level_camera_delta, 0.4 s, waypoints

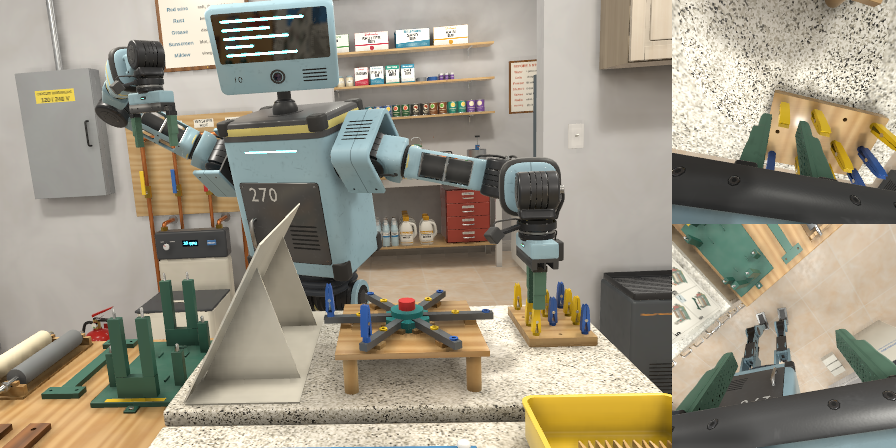R -450 19 1375, 0 100 0, -87 0 50, 110. L 356 351 987, 0 100 0, 7 0 100, 28. Base. Camera 1336, -1 18 98, 100 6 0

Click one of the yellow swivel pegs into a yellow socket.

R500500500 L500534500500498500472 B500500500
